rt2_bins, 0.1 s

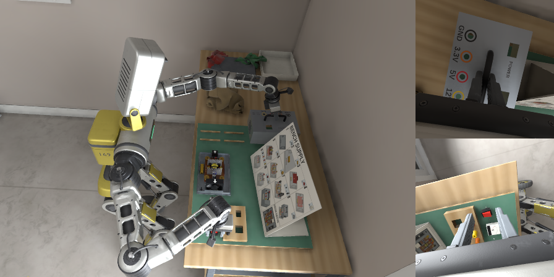R 381 -340 963, 0 0 -100, -100 1 0, 42. L 681 247 1013, 35 0 -94, 2 -100 1, 11. Base. Camera 310 -742 1988, 2 64 -76, 100 3 5

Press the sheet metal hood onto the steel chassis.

0 128 128 128 128 128 128 158 116 125 136 128 128 139 255 128 128 128
